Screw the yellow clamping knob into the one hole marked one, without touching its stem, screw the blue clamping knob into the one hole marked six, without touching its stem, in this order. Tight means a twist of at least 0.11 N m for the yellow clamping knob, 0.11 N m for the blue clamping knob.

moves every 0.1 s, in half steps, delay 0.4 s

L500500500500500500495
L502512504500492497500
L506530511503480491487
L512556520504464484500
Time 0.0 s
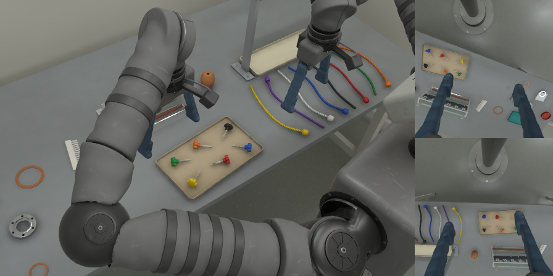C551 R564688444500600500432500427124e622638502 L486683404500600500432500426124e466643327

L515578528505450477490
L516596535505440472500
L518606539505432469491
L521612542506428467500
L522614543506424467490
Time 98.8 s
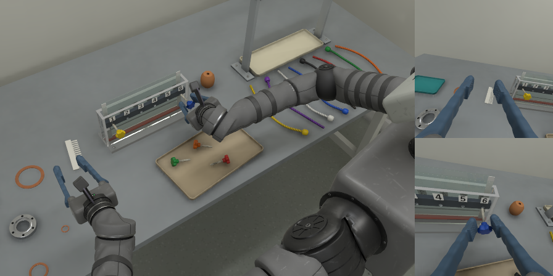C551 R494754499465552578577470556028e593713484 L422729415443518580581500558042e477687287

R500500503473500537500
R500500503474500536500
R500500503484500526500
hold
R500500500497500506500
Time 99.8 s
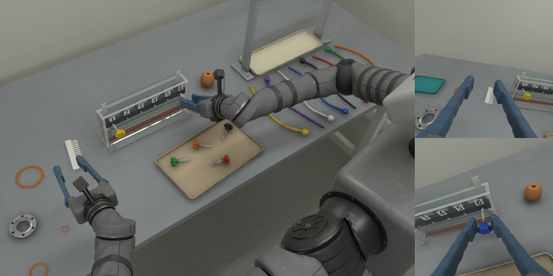C551 R494754500444554563580517557028e607715491 L422729415443518580581500558042e477687287

R505500491
hold
hold
hold
hold
R503500497501500496500
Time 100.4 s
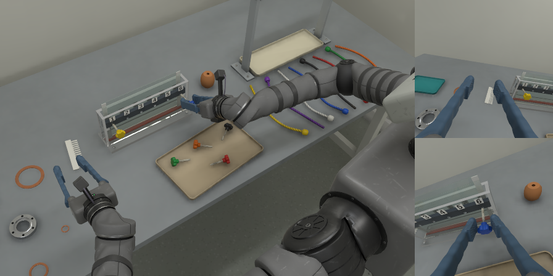C551 R494754499444554563580517557028e608715491 L422729415443518580581500558042e477687287

R504500493505500491500
R504500493512500484500
R503500494516500477500
R500500497520500470500
R499500499523500467500
R499500499525500465500
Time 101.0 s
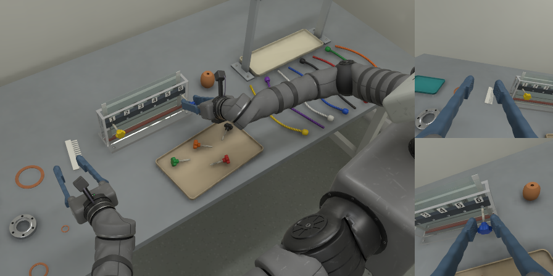C551 R495754498446555564581513558028e607715490 L422729415443518580581500558042e477687287

R500500500525500465500
R500500500522500468500
R500500500519500471500
R499500499516500477500
R499498501512502484500
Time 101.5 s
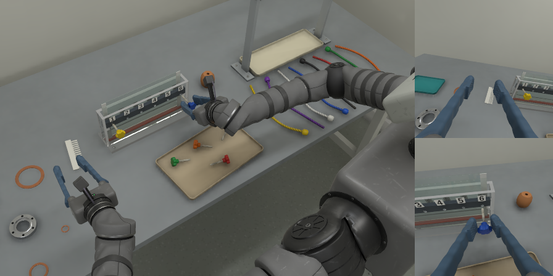C551 R495754498458554573580485558028e598715486 L422729415443518580581500558042e477687287

R499498499507500490500
R500500500504500496500
hold
hold
hold
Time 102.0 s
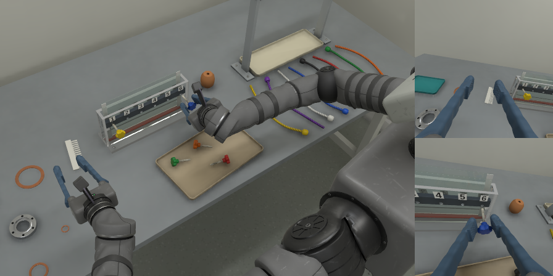C551 R495754498466552579577467555028e592715482 L422729415443518580581500558042e477687287

R499500501
R496500504
R493500507
R493500510
R495500509
R496500507
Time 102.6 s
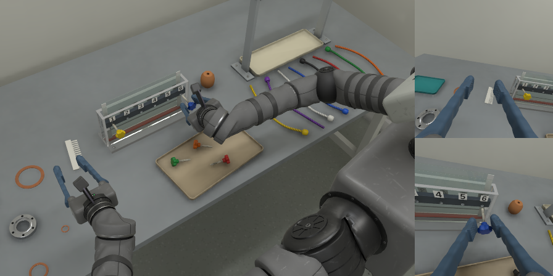C551 R495754498466551579576466555028e592715482 L422729415443518580581500558042e477687287

R496500504
hold
hold
hold
hold
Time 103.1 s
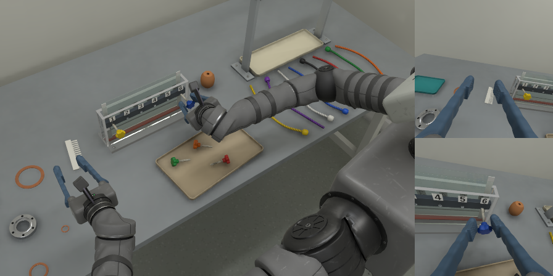C551 R493754500466551579576466555028e591714482 L422729415443518580581500558042e477687287

hold
R499500501
hold
R497500503
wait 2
R499500501
hold
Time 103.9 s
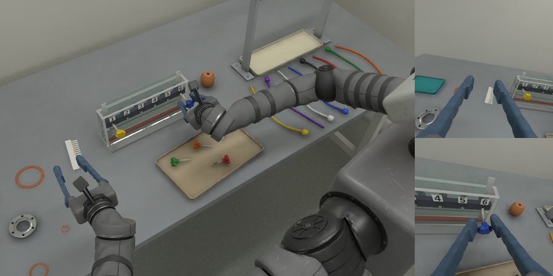C551 R493754500467551579576466555028e591713482 L422729415443518580581500558042e477687287

hold
R497500503
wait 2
R497500503499500501500
R497500503492500512500
R500500503482500524500
R500500503477500533500
R500500503474500536500
R499500504473500537500
R499502504473500537500
R499502504473500537500
